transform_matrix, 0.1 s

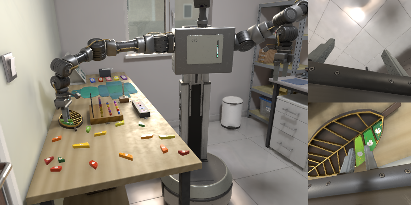R 341 -794 36, 0 0 -100, 100 1 0, 22. L 384 330 238, 0 0 -100, -66 75 0, 110. Base. Camera 1510 -354 515, -94 3 -33, 4 100 -3
right matrix: -0.011 1.000 0.004 0.341 1.000 0.011 0.001 -0.794 0.001 0.004 -1.000 0.036; gripper: 0.022
left matrix: -0.753 -0.657 0.001 0.384 -0.657 0.753 -0.001 0.330 0.000 -0.001 -1.000 0.238; gripper: 0.110
base: 0.000 0.000 0.000

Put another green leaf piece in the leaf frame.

right matrix: -0.011 1.000 0.004 0.342 1.000 0.011 0.001 -0.794 0.001 0.004 -1.000 0.037; gripper: 0.037
left matrix: -0.753 -0.657 0.001 0.384 -0.657 0.753 -0.002 0.330 0.000 -0.002 -1.000 0.238
